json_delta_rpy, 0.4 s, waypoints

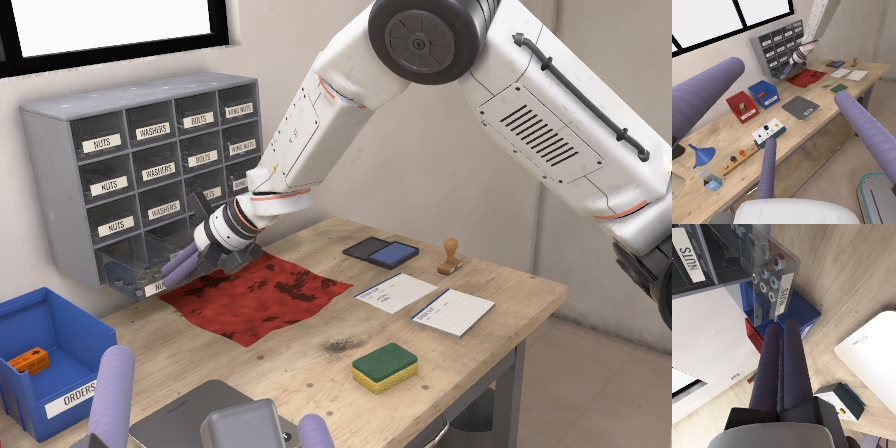R 691 -545 189, 74 -22 -64, -65 -48 -59, 8. L 543 97 399, 18 -98 -7, -98 -18 -4, 116. Camera 474 384 645, -4 -92 -38, -100 6 -3

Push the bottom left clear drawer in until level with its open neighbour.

{"right": {"position": {"x": 19.1, "y": -19.0, "z": -0.3}, "rotation": {"roll": -0.1, "pitch": -0.1, "yaw": -0.1}, "grip": 0.00}, "left": {"position": {"x": 0.2, "y": -0.6, "z": 0.0}, "rotation": {"roll": 0.0, "pitch": -0.1, "yaw": 0.0}}}
